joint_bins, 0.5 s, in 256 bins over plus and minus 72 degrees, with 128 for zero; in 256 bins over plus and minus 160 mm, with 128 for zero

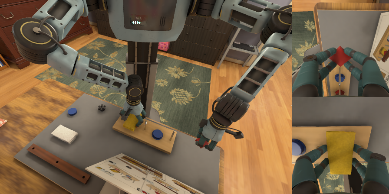R joints 78 23 -122 109 -116 61 33, 335 -73 86, -1 0 -100, -46 -89 0, 51, tips 19 -34 131, 19 34 131, -19 33 131, -19 -34 131. L joints 91 42 -123 93 -92 56 23, 488 212 139, 1 0 -100, 88 -47 0, 16, tips 19 15 130, 19 -17 131, -19 -17 131, -19 16 131. Torso joints 791. Base. Camera 720 -85 651, -68 11 -72, 8 99 8

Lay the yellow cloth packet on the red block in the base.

126 127 127 125 127 127 128 83 128 123 128 128 135 129 128 135 129 128 120 129 128 128 128 128 128 128 128 1 128 128 128 128 128 128 128 128 128 128 128 128 128 128 128 128
